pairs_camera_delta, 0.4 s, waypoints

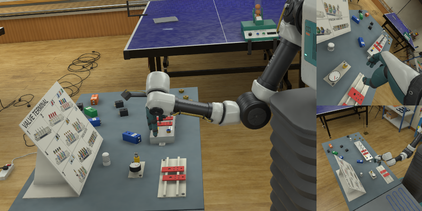R -14 83 1593, 8 93 36, -13 -35 93, 40, tips 15 19 124, 24 75 125, 6 74 125, -10 40 66, -21 39 60. Base. Camera 795, -9 -93 -36

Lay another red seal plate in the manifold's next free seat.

position x=+0 y=+0 z=-4 rotation rx=+0.2 ry=+0.0 rz=+0.0 grip=+1 thumb thumb_x=+0 thumb_y=+0 thumb_z=+0 index index_x=+0 index_y=+1 index_z=+0 middle middle_x=+0 middle_y=+1 middle_z=+0 ring ring_x=+0 ring_y=+0 ring_z=+0 little little_x=+0 little_y=+1 little_z=+0 | base forward=+20 left=+102 turn_left=-7.1
